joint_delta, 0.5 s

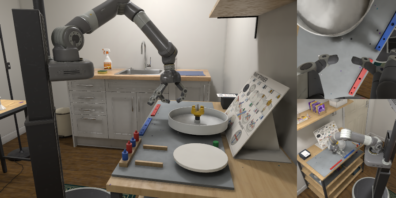R joints -31 56 -50 111 41 41 134, 566 -136 91, 1 -21 -98, -98 21 -6, 36, tips 0 -35 160, 30 124 158, 0 24 159, -30 123 158. Torso joints 893. Base. Camera 33 -1181 416, 34 91 -25, 93 -36 -2

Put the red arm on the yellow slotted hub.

R468511515505534529559497t500506497i500498501m500503501r500502499 T501 B500500500
